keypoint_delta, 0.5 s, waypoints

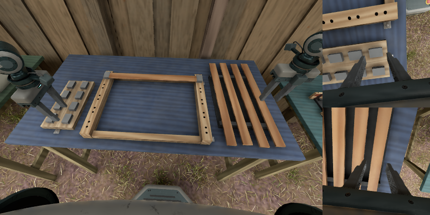R 484 488 408, 0 100 1, 100 0 -5, 55. L -426 491 335, 0 100 0, -5 0 -100, 58. Base. Head 3 54. Camera 573, 0 81 59, 100 0 0

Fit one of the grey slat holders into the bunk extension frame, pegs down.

R500500500 L503551500500500501500500501 B500500500
